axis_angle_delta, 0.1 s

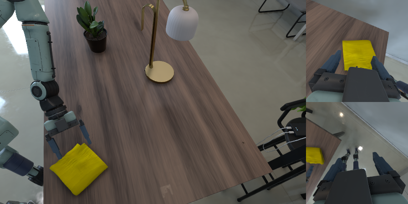R 393 -173 257, 0 0 -100, 0 -100 0, 94. L 308 232 85, 67 -39 -64, -50 -86 0, 94. Camera 613 126 734, -19 54 -82, 89 46 9

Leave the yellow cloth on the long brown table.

right position: 0.0 0.0 0.0
left position: -0.4 2.1 4.6; rotation: 0.46 0.89 0.00 5.1
